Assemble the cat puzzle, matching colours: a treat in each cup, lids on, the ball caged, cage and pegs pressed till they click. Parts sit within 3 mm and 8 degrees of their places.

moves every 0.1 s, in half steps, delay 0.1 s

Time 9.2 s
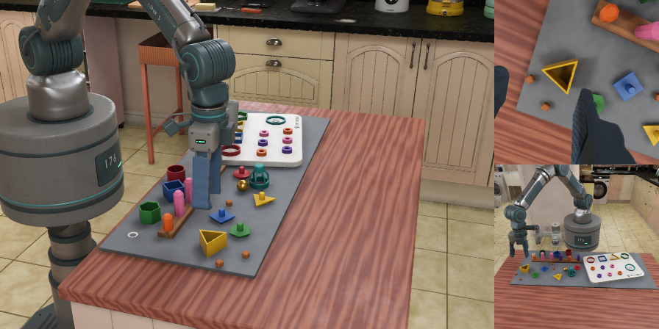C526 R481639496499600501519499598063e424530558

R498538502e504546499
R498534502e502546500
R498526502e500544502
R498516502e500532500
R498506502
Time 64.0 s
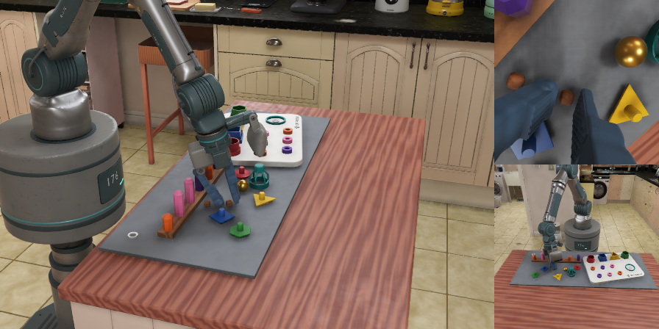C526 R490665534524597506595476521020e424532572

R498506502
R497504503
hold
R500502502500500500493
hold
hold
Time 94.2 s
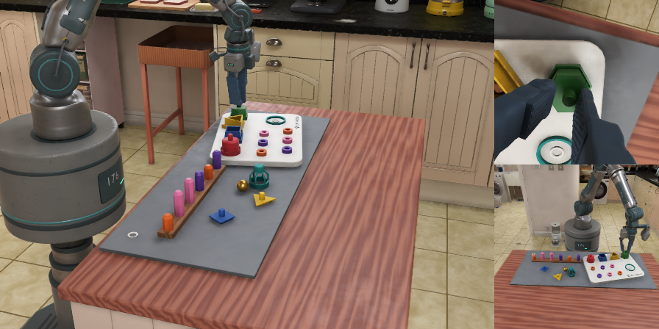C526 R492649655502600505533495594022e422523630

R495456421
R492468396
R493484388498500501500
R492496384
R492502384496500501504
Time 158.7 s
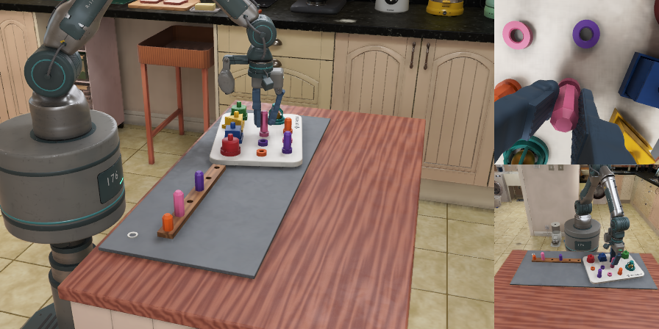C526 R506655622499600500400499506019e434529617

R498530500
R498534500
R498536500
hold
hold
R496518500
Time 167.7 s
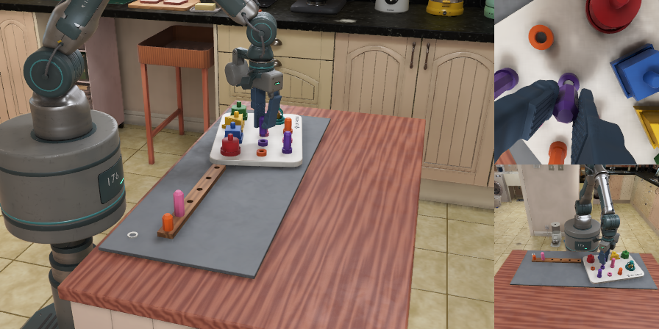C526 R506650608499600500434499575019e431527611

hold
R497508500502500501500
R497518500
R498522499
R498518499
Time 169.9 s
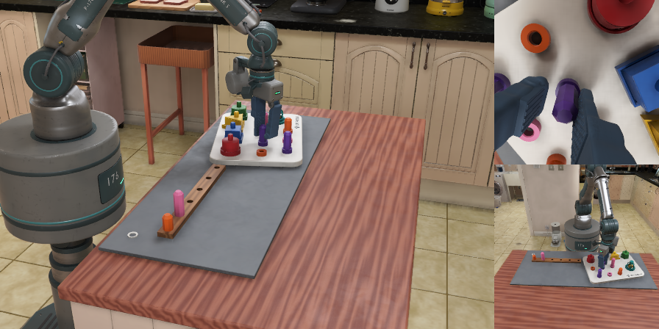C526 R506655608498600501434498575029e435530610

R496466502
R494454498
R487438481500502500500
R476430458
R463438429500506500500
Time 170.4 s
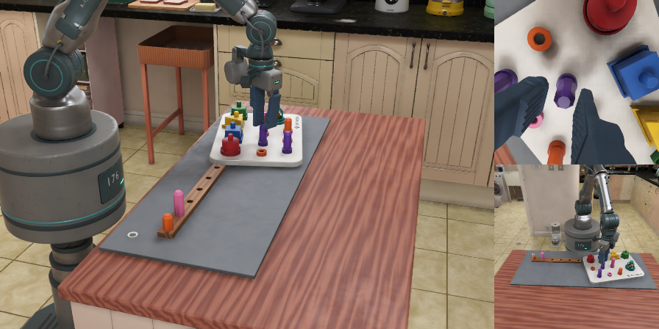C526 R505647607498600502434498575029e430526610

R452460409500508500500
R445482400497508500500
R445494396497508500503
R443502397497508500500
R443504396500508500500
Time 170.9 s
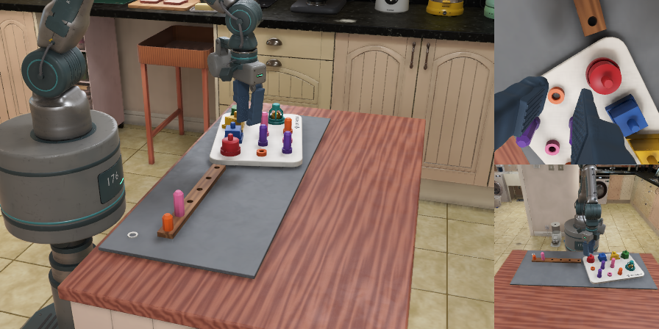C526 R494638586499600501439498579030e418520603

R445504397499508502500
R444506396497508500500
R445506398497508500500
R443506399497508501500
R445504399497508501500
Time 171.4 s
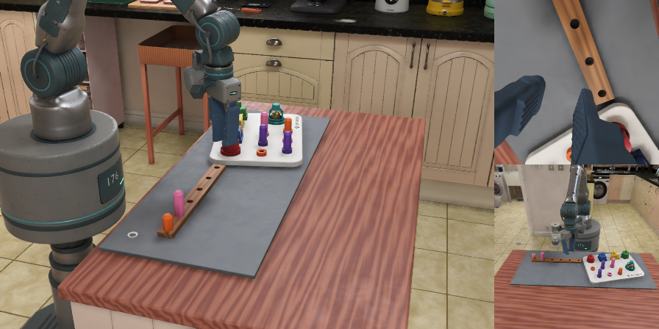C526 R481640560499600502445498583032e413519593

R444506398497508501500
R446508398497508501500
R446510400497508501500
R452512407497506501500
R457514421497506501500
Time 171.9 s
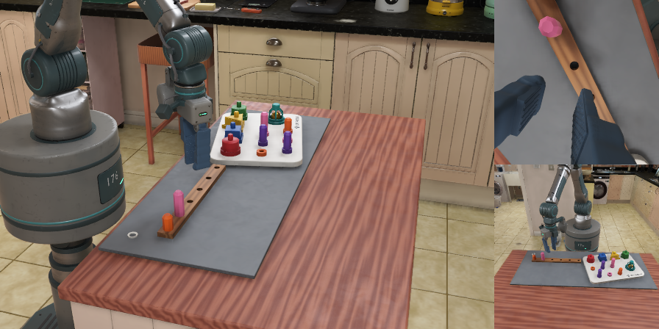C526 R467642534499600501451499587032e409520583

R471518445
R481516467
R490512488
R496502498498502499500
hold
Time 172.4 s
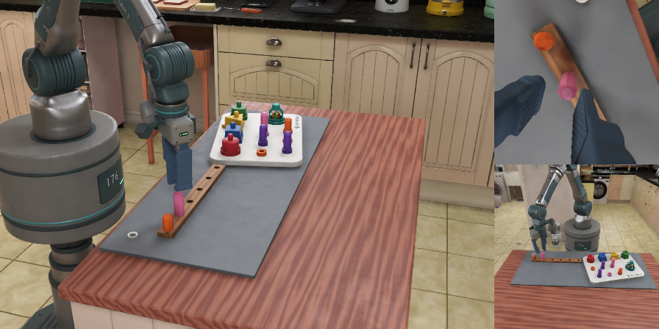C526 R461646521499600501453499588032e409523575

hold
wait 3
R498498504
R500498504
hold
hold
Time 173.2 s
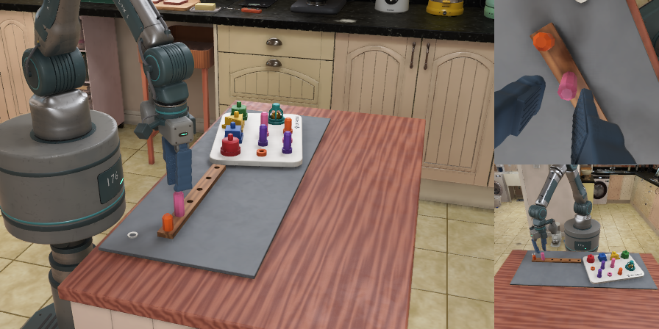C526 R461646521500600500454500589032e409523576

hold
R496516503
R496538503
R498554504
R499554502
R499542502
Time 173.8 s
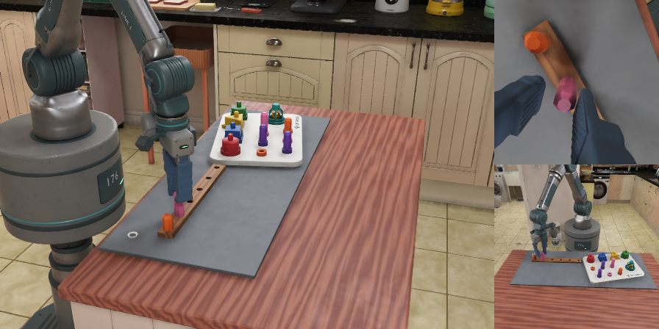C526 R461654522499600500454499589032e412525573

R498526504
R498512504
R498504504
hold
hold
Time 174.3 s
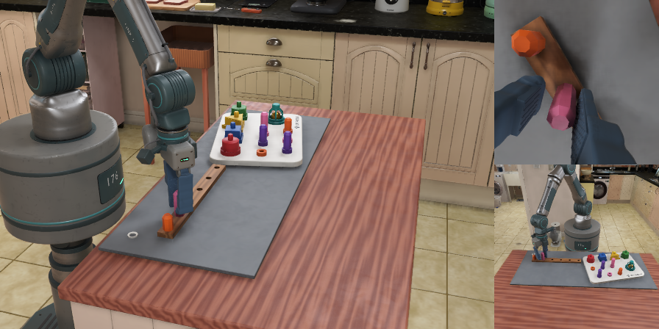C526 R461660522500600500454499589032e414528570

R499498502500500500468
hold
hold
hold
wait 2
R498486504
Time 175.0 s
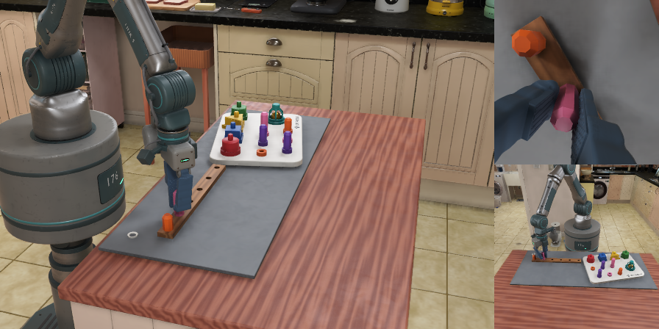C526 R461660522499600500454499589019e414528570

R500470504
R511456522500498500500
R530454547500496500500
R548458572500494500500
R559464588500494500500
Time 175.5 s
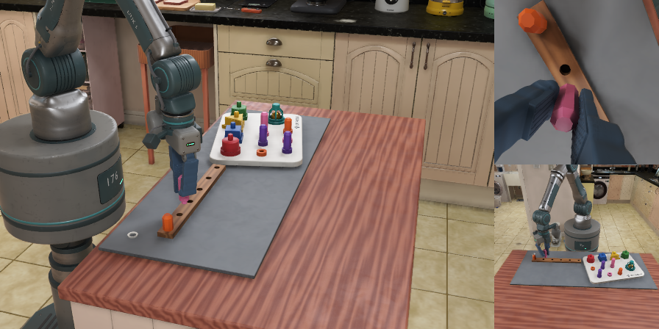C526 R464652527499600500452500588019e413525575

R564468596502492501500
R565474601502492501500
R565476600501492498500
R566478600501494498500
R566476599501492498500
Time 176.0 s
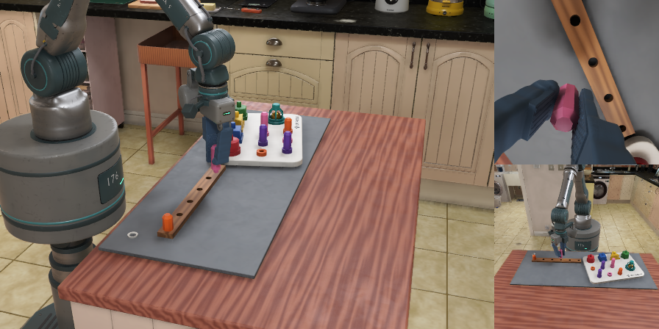C526 R481646551499600500447500584019e416522587

R568476599503492499500
R566476600503492499500
R566478599503494499500
R566478599501492498500
R567478599501492498500
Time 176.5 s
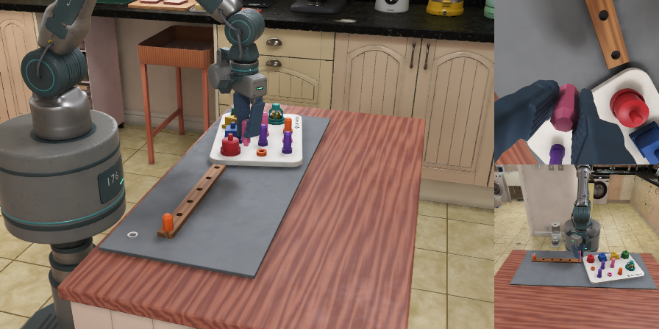C526 R498640576498600500442499581019e422523597

R566478600501492498500
R566480599503494500500
R566490598503492500500
R566506597501492498500
R557530585501494498500
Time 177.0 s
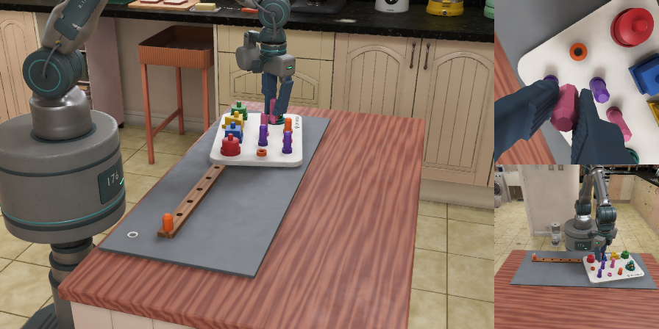C526 R515637600498600500436499577019e431527607

R543550564501496498500
R525558539
R510550516
R502532504
R498512499
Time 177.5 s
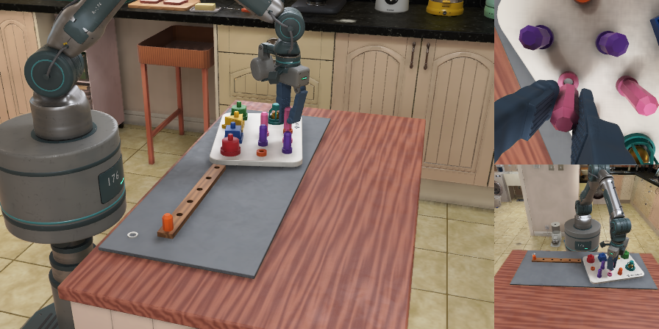C526 R523649612498600500434499575019e442535613

hold
hold
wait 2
R497498497
R495498496
hold
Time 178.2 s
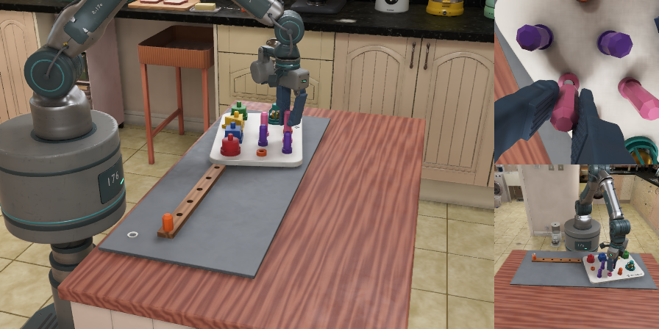C526 R523650612499600501434499575019e442536613

hold
R498498499
hold
R498500499
R498508499
R498518499500498500500
R497520500
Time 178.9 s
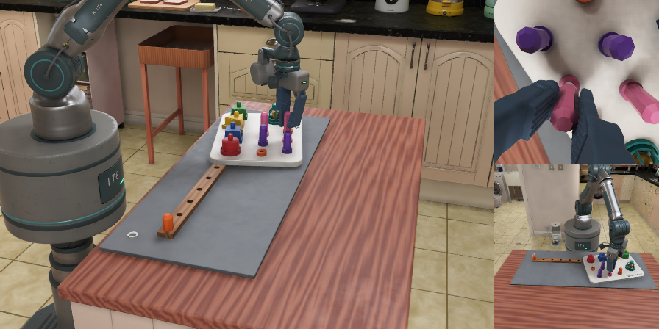C526 R523651612499600501434499575019e443536612

R497518500
R497516500
R497520500
R497524500
R496528499
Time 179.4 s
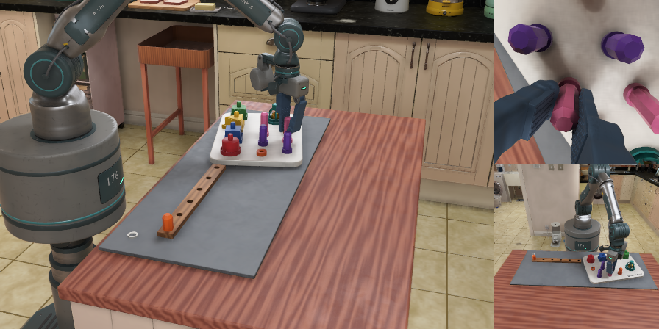C526 R523654612499600500434499575019e444537613

R497532497
R497532497
R497534500
hold
hold
R497516500
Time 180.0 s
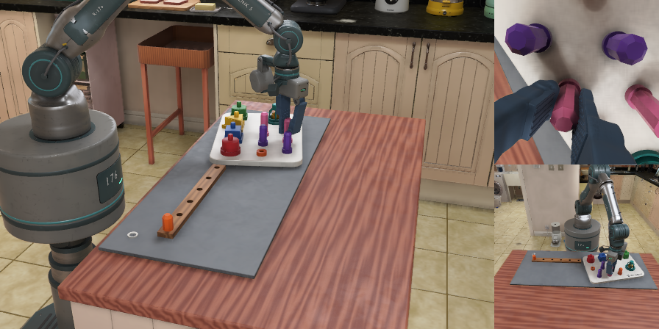C526 R523655612500600500434500575019e445539613

R497502500502500501510
R497498500
hold
hold
hold
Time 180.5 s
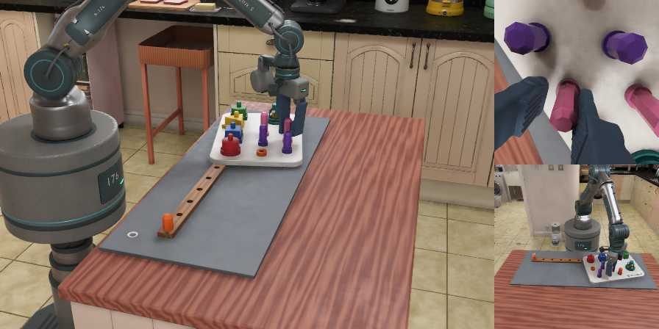C526 R523656612499600500434499575029e445538613

R496488499
R496480502
R496466502
R496454499
R491434489
R483424477
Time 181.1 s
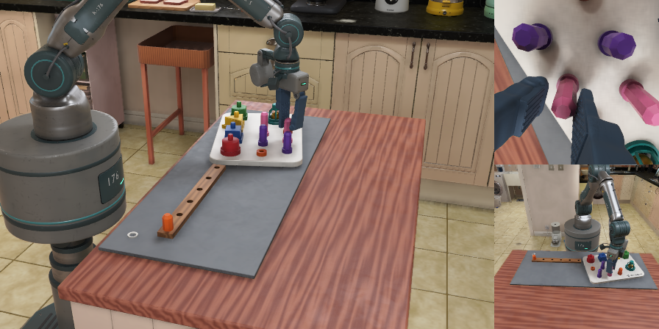C526 R523650612499600500434499575029e442535613

R467432453
R454450428500502500500
R443474410
R440490405499502502500
R436502403
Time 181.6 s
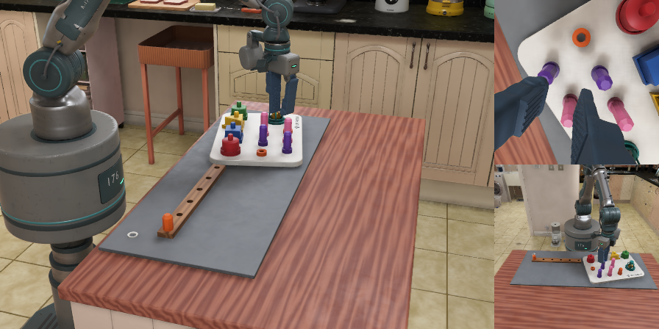C526 R515636599500600501434499575029e431527607

R437508404499502502503
R437510404
R437512407
R438510406
R438510406
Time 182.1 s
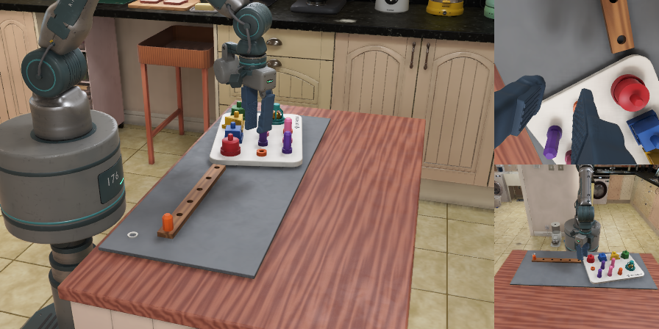C526 R499639575499600501435499576032e423523598

R438510406497502500500
R437512405
R438510406499502502500
R439510405500502500500
R440512406
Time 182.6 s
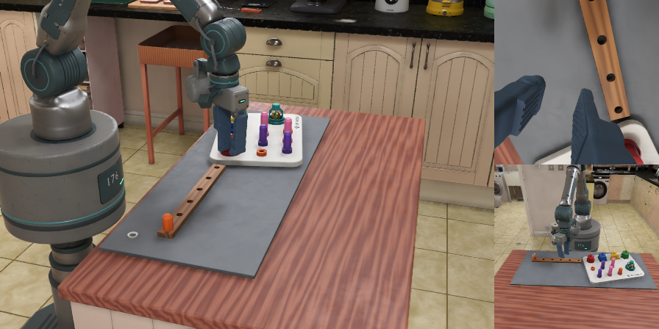C526 R484642552499600501436499577032e417522589

R438512408497502500500
R438510408
R439510407
R439512407
R439514410499502502500
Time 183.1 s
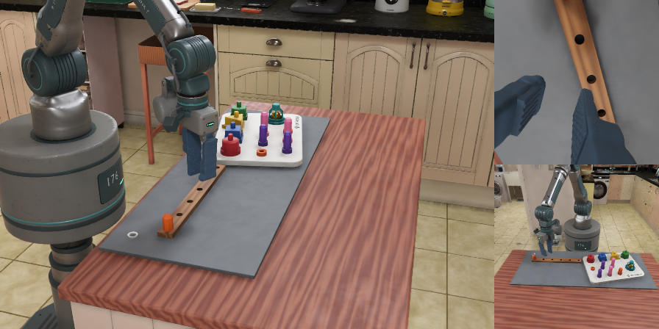C526 R469645528500600501437499577032e413524578

R444516419
R455518431497502500500
R469520452
R481518472
R490510490
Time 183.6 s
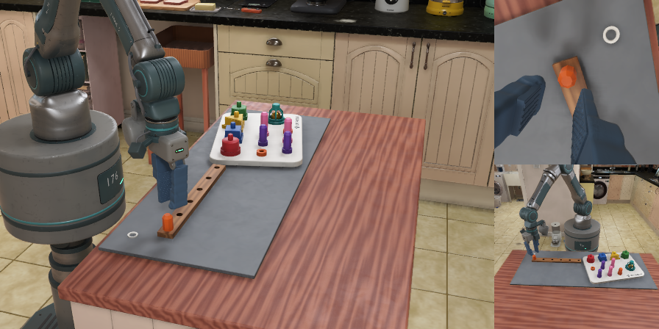C526 R457650508500600501438499578032e410528567

hold
hold
hold
R499498502
hold
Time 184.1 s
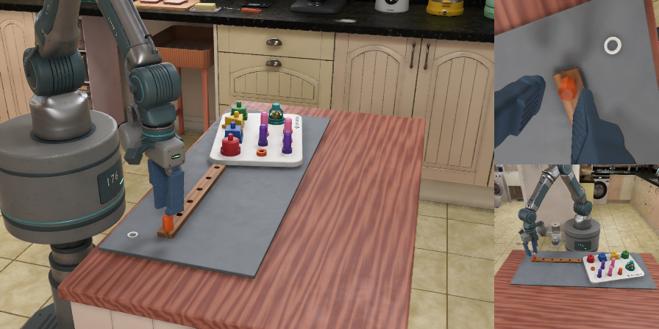C526 R456652507499600500438499578032e410529566

hold
R499498504
hold
hold
R499496504
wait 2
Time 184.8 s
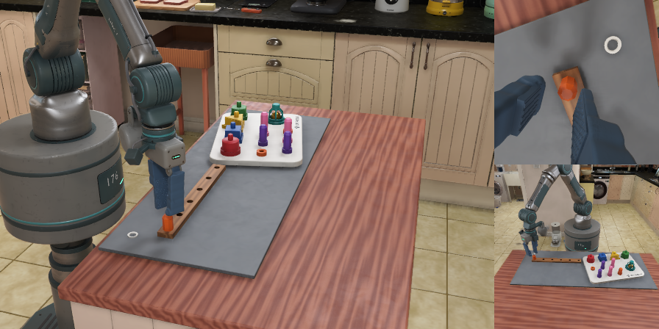C526 R456652507499600500438499578032e410529566

R499512502
R499526502500502500500
R498534503
R498532503
R499524502
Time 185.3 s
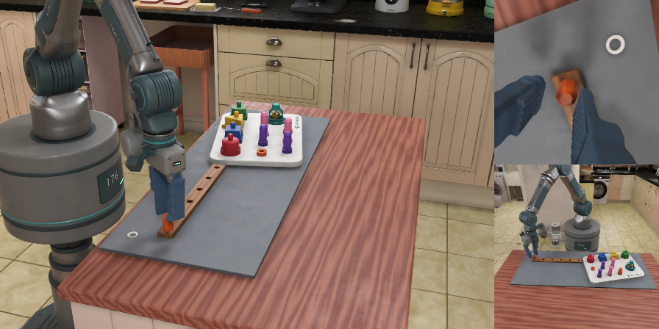C526 R456656507499600501438499579032e412530564

R499516502
R499508502
hold
R499500502
R499498502500500500468
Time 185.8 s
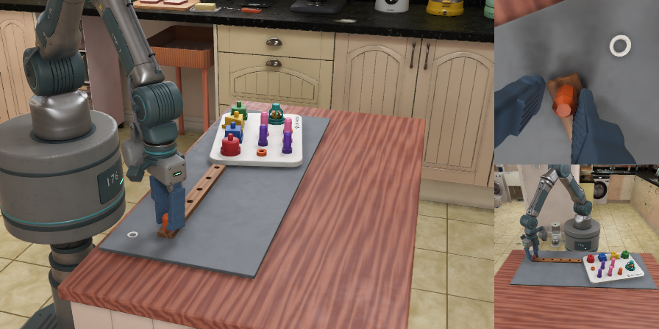C526 R456661507499600501438499579032e413532562

hold
hold
hold
R498494503
R499480504
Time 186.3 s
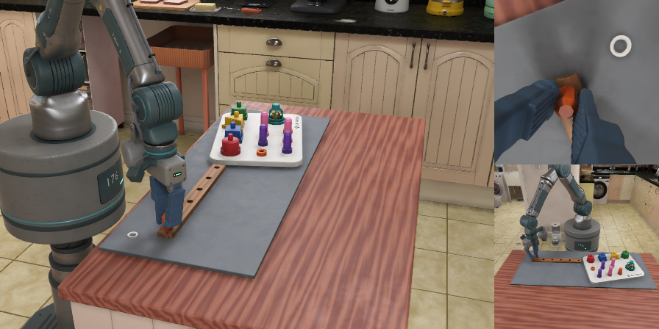C526 R456661507499600501438499579019e413532562

R503466510
R517460531
R530464556500498500500
R545470580
R550478595
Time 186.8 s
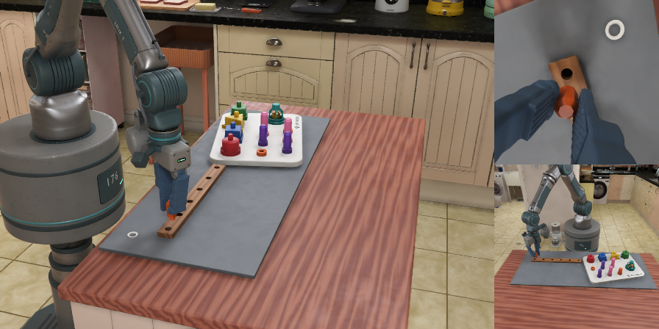C526 R459654512499600500438499579019e412528568

R553484600501498498500
R555488599
R554490599503498500500
R555492601
R555492601503498500500
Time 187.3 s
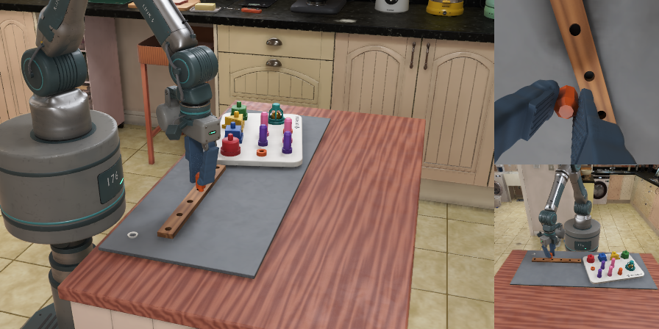C526 R472651536499600500437499578019e416524580

R555492601501498498500
R555490601501496498500
R554490601
R556490598
R556492599503498500500
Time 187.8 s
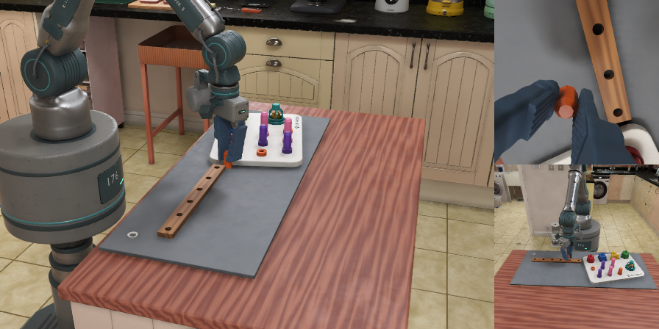C526 R487649561499600500435499576019e421523591

R556494599
R554496598
R548500588501498498500
R541502575
R528508553
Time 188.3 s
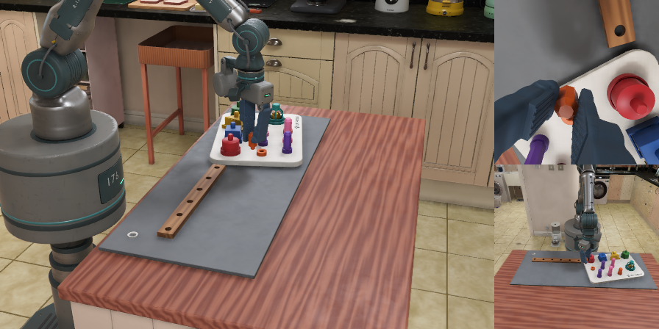C526 R500648585498600500434499576019e428526601

R518512534
R508510515
hold
hold
hold
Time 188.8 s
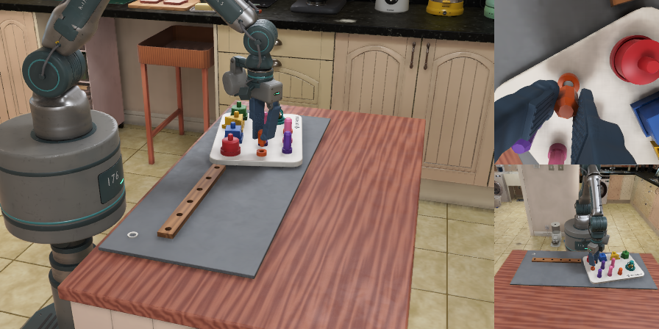C526 R505651593499600501434499575019e432528604

hold
hold
R497496497
hold
hold
hold
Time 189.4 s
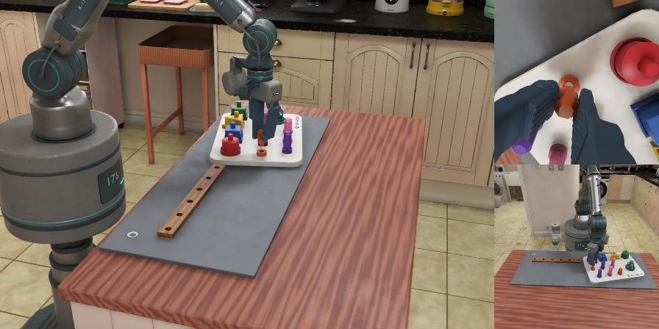C526 R505651592499600501434499575019e432528604

R499510502
R499520502500500503500
R497524500
R498518499
R497516500
R497518500
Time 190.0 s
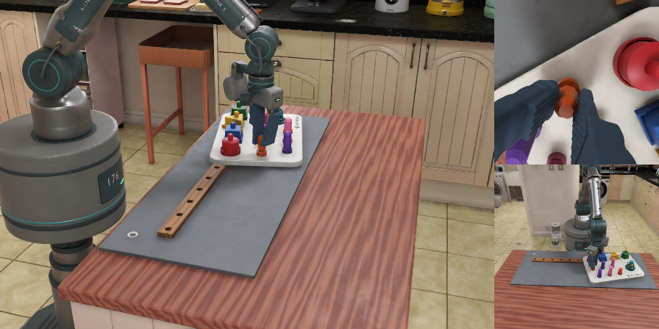C526 R505655592498600501434498575019e434530603

R498524499
R498528499
R498534499
R497532500
R497534500
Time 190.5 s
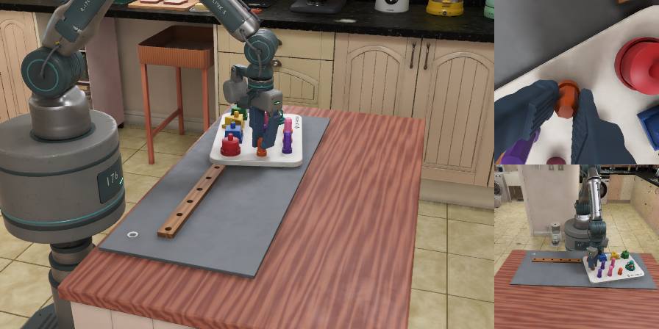C526 R505656592498600501434498575019e436531603

R497534500502498501500
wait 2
R497516500
R497502500502498501510
R497500500
hold
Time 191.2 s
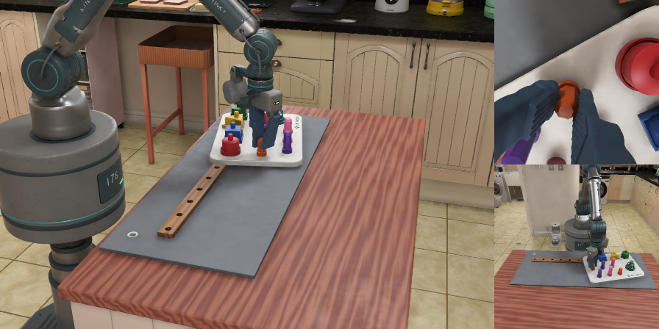C526 R505657592498600500434499575019e435530603

R497498500
R497496500
R496490502
R496480502
R496466502
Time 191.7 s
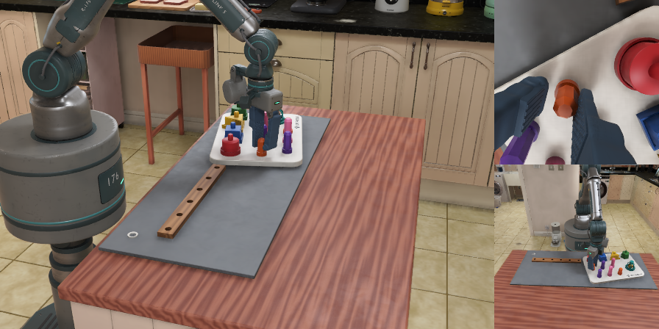C526 R505656592498600501433498575029e435530603

R496454502
R499430502
R499408502500500500531
R498392499
R497392500
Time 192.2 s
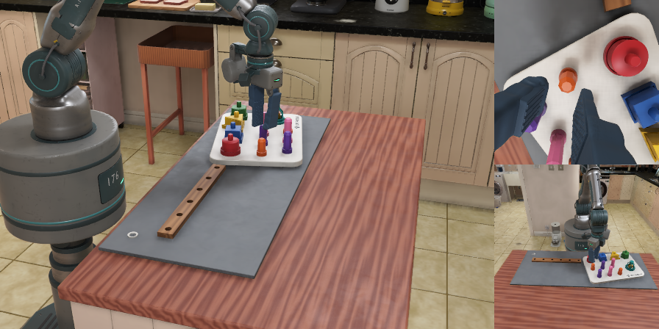C526 R505640593498600501433498575032e428525605

R499400499
R499414502
R497434500
R497456500
R498476499
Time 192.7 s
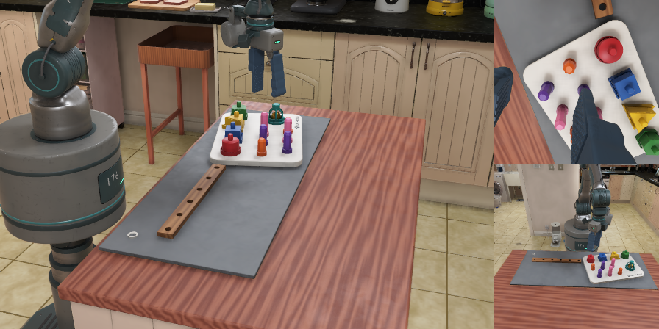C526 R505619593498600501433498575060e419520606

hold
hold
hold
hold
hold
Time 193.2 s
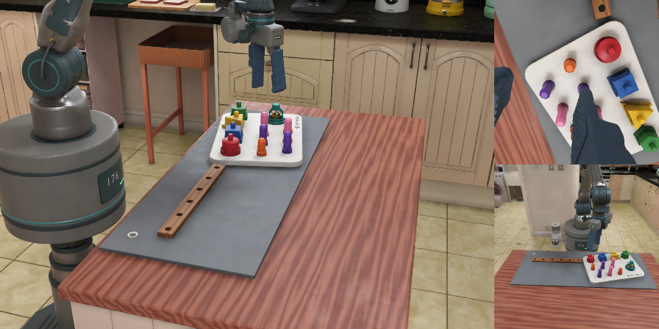C526 R505617593498600501434498575060e418519606

hold
hold
hold
hold
hold
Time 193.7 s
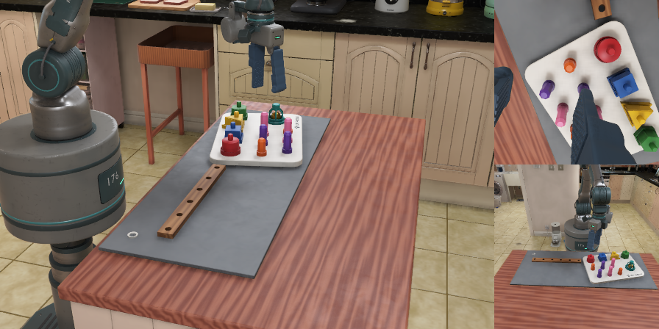C526 R505617593498600501434498575060e418519606

done
